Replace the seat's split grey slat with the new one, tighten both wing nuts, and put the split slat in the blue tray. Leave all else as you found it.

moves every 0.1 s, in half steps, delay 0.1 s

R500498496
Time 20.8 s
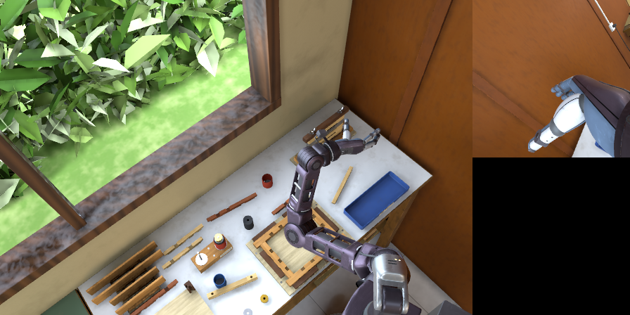C558 R570783448547508588588502453081t513490603i518589604m503590605r489590602l476588586e519837385

R500494496
R500486496e500486500
R500472498e502472500
R502456498e502458500
R502446496e500448502
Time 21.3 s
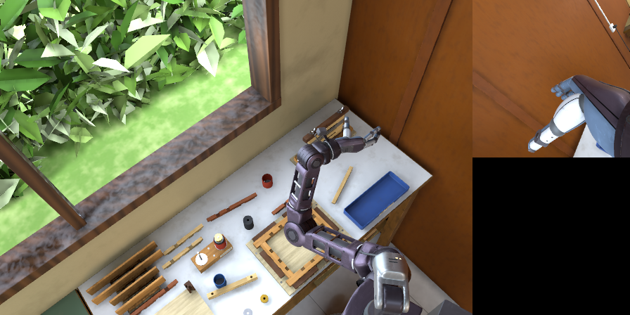C558 R570780448547509588588502453081t513490603i518589604m503590605r489590602l476588586e519835385

R502436496e498440506
R500440496e498444504
R500448498e500450502
R500452498e500452500
R500450498e500452500
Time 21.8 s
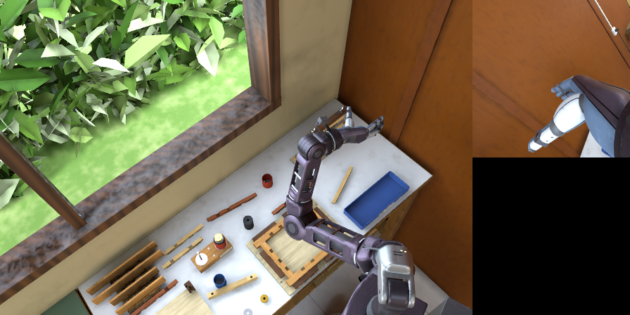C558 R570767448547509588588502453081t513490603i518589604m503590605r489590602l476588586e519822386

R500450496e500452500
R500452496e502454500
R500452496e502454500
R502450496e502452500
R502450496e500450500
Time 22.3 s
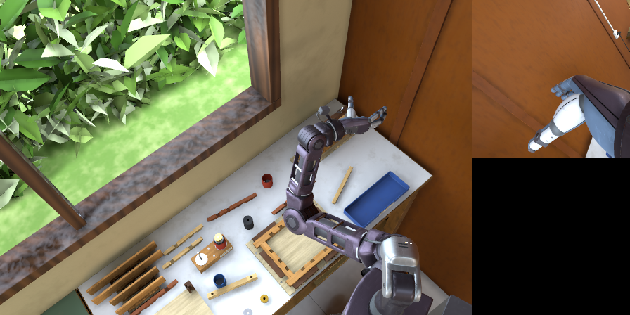C558 R570755448547509588588502453081t513490603i518589604m503590605r489590602l476588586e519811386

R502450496e500452500
R500458496e502460498
R500470496e504470498
hold
hold
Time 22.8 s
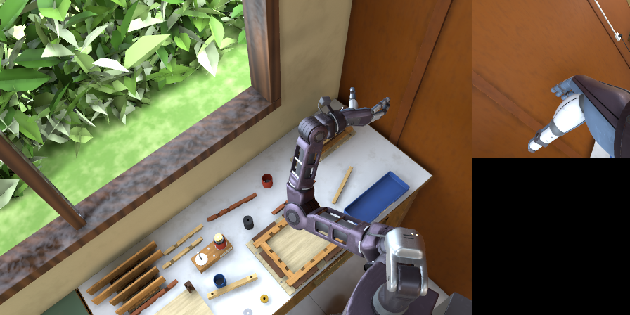C558 R570746447547509588588502453081t513490603i518589604m503590605r489590602l476588586e519800385

hold
hold
hold
B500499501
B497493504
B493483509
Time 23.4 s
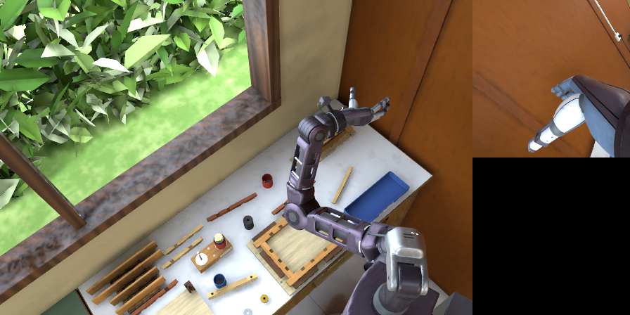C558 R570746448547509588588502453081t513490603i518589604m503590605r489590602l476588586e520800386

B488471515
B485460521
B482452526
B480446529
B478443530
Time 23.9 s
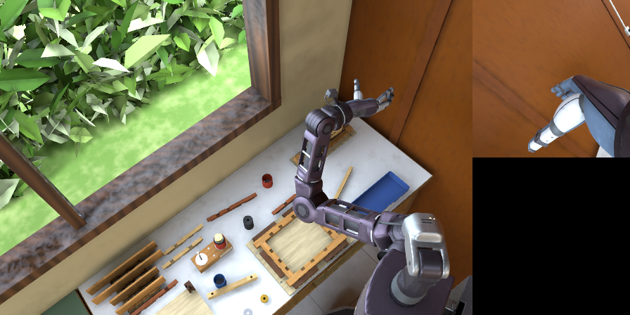C558 R576746459540509591591502459081t513490603i518589604m503590605r489590602l476588586e531800395

B478443530
B479445530
B481450527
R496498494 B484457523
B487467518
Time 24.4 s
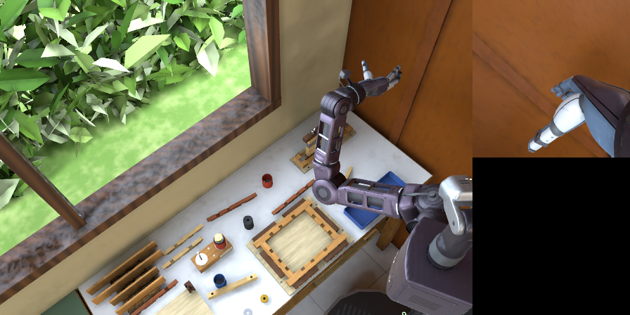C558 R584746477531509595595502469081t513490603i518589604m503590605r489590602l476588586e545800408

B491477513
B495489506
hold
hold
hold
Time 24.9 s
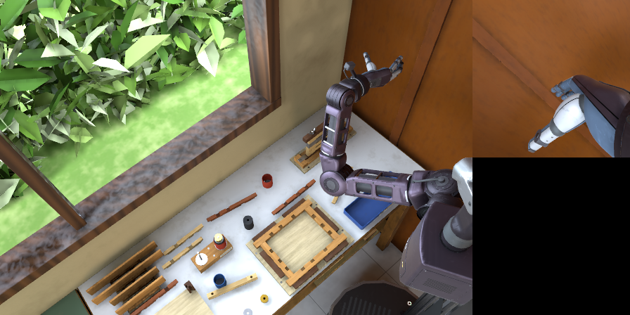C558 R585746482528509596596502472081t513490603i518589604m503590605r489590602l476588586e548800411

hold
hold
hold
hold
hold
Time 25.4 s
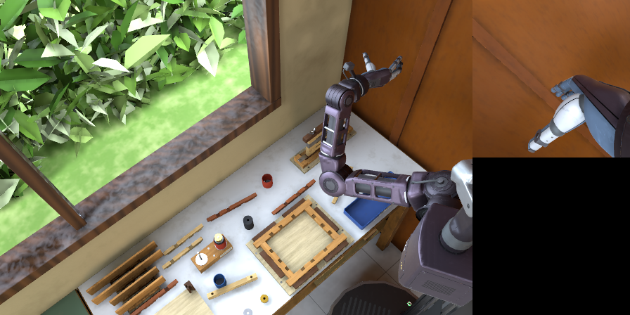C558 R585746482528509596596502472081t513490603i518589604m503590605r489590602l476588586e548800411

hold
hold
hold
R504496496502502498500
R510488495510506493500
R522478495519512487500e519518519
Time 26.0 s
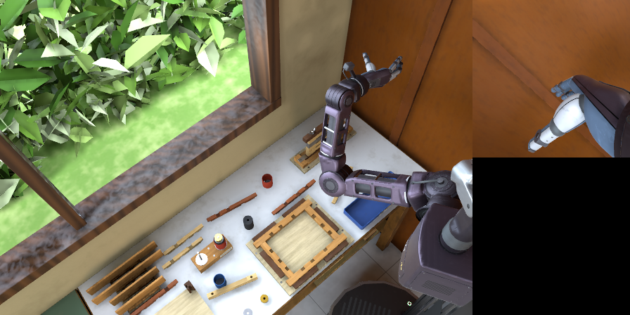C558 R585745482529508596596501471081t513490603i518589604m503590605r489590602l476588586e549800411

R532464494531518478500e530528528
R535446490544522465500e544536537
R527430484557524452500e563546550
R513418477564520438500e580552557
R486412473569514424500e596554562
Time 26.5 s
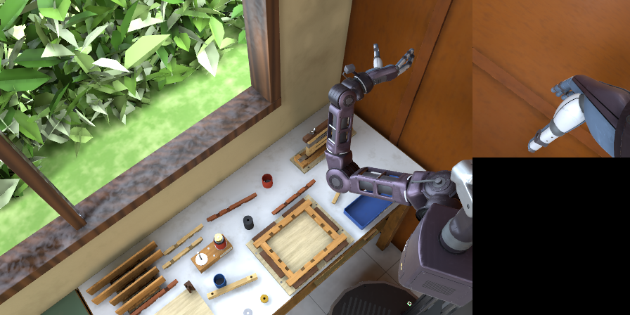C558 R592735481540475588590491457081t513490603i518589604m503590605r489590602l476588586e556807418

R454414471570502407500e614550565
R414428473565490394500e632542566
R377456484553478380500e644530563
R345494496534470372500e650516559
R320544509510464365500e654502553
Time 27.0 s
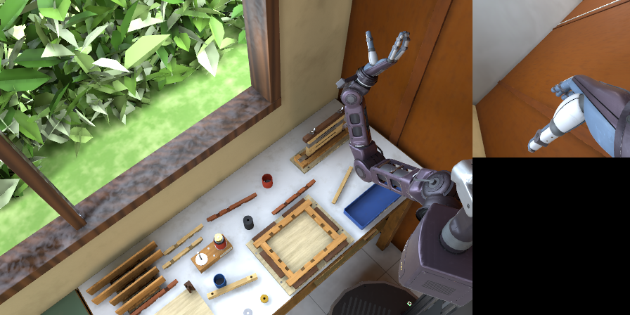C558 R573715475485418555566450444081t513490603i518589604m503590605r489590602l476588586e590818435

R313600522484462365500e647490543
R321656529458466368500e636480532
R348704532438478378500
R389732527425494392500e609470515
R433744522422508411500e595468510
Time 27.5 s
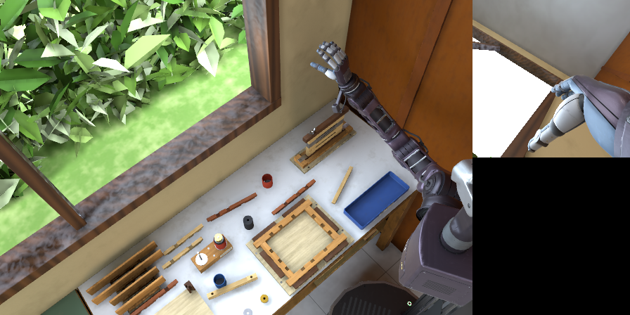C558 R533743480416480551505404471081t513490603i518589604m503590605r489590602l476588586e614816441

R477736517425524429500e583466509
R515714511436534444500e571464508
R540686505447540457500e561464506
R558656502458542471500e550464505
R566626500469542480500e540464505
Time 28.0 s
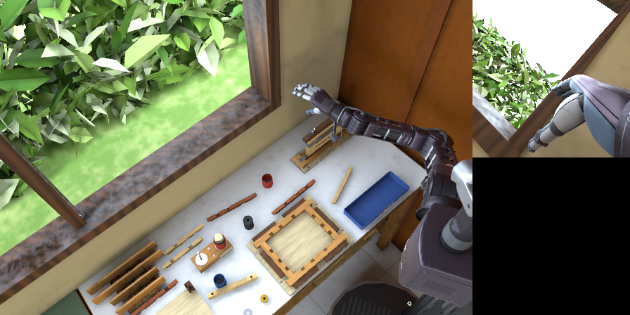C558 R531803485439558554453419534081t513490603i518589604m503590605r489590602l476588586e635808442

R564596498479538487500e532468506
R558572496486534493500e524472506
R550552495492526497500e516478505
R538534496494520498500e512484503
R522520497498512498500e508490501
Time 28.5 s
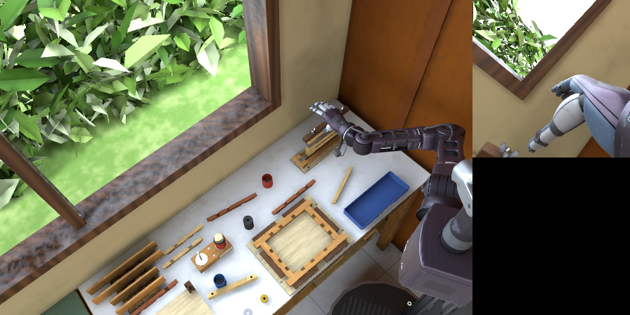C558 R545823485459570558460429557081t513490603i518589604m503590605r489590602l476588586e641802443

R510508497e502494502
hold
hold
hold
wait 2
R498498496
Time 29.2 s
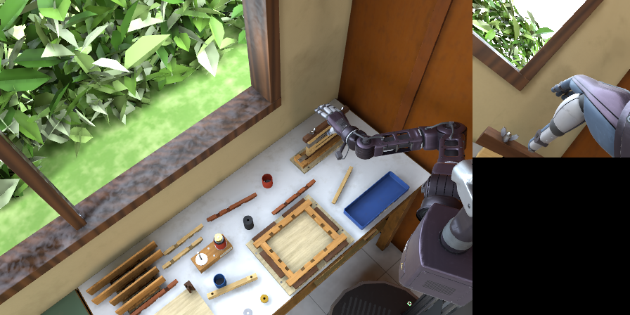C558 R548825485462571559462429560081t513490603i518589604m503590605r489590602l476588586e641801444

R496498496
hold
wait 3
Rr500496501
Ri501500500m501500500r500476499l501487505
Ri502500500r501449481l504461502
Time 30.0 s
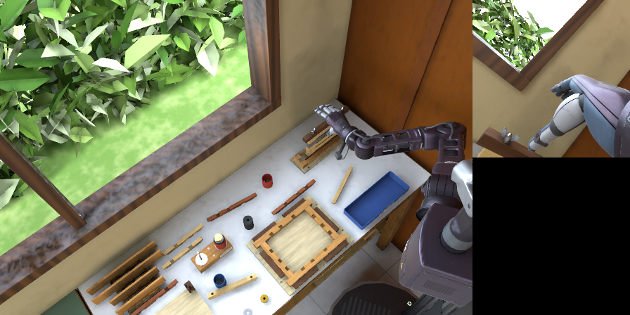C558 R547824484462571559462429560081t513490603i518589604m503590605r490587603l476587586e641801444

Rm502500500r502451459l506447481
Rr503472456l505461461
Rl502484465
Rl501499483
Rl500502495
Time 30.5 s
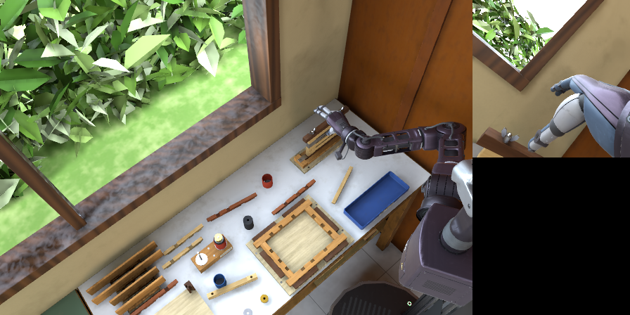C558 R547824484462571559462429560081t513489603i520589604m505590605r491534557l482532554e641801444

R496502502496500496500t500509501i500488501m500490500r500500499l501501497
R491508513485498489500t500512501i500487501m500488500
R486512525475496482500t500507501i500494500m500488500
R482516531469496478500t500505500i500497500m500495500
R480516533466496476500t500504500i500498500m500499500
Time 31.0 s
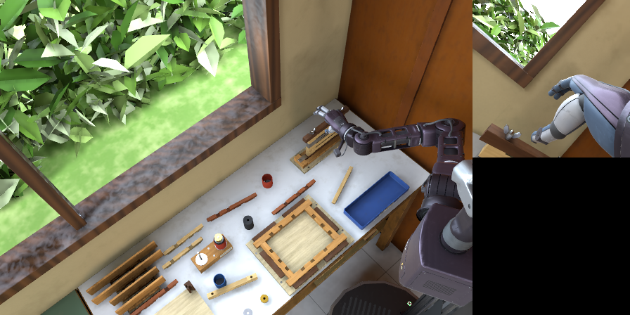C558 R546827487467580551456439566066t513499605i520578605m505577605r491534555l482533550e638795448

R482516533466496476500t500514501i500492501m500496500r500500499l500500499
R482516533467496478500t500503500i500499500m500498500r501500500l500499500
R482516533467496478500t500499500m500499500r500500501
R482518531469496478500t500495499m500501500r500500501
R482518531468496476500
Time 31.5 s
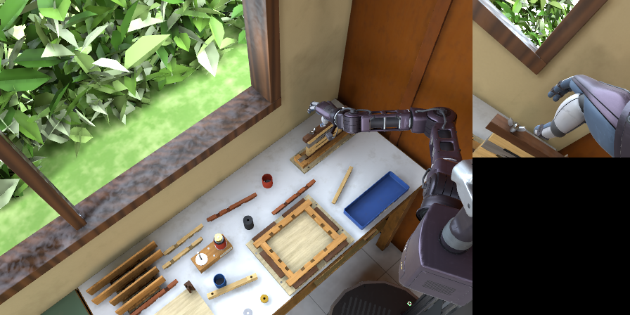C558 R542831495482595526445469577057t513505605i520575606m505575605r492534556l482532550e628792452

R480518531468496476500m500501500l500501500
R480518531467496478500
R482516525473496482500
R489508513483496489500
hold
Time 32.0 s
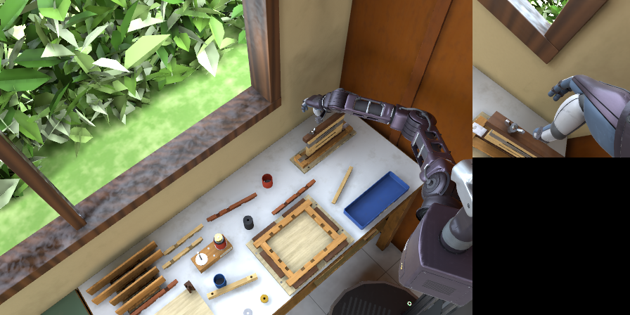C558 R538836502499600501439499579060t513503604i520575605m505576605r492534556l482533550e613796452

hold
hold
hold
hold
hold
R502498498
